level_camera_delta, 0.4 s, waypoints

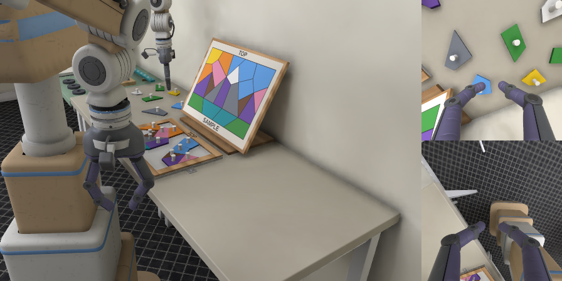R -143 372 497, 0 100 0, -100 0 -8, 23, tips 0 -20 146, 0 20 146. L -154 449 1356, 8 100 0, -12 1 99, 23, tips 0 20 146, 0 -19 146. Base. Camera 528, 1 45 89, 100 -2 0

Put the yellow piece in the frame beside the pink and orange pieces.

R500500500t500500500i500500500 L515519624501507495501t500500500i500499500 B500500500
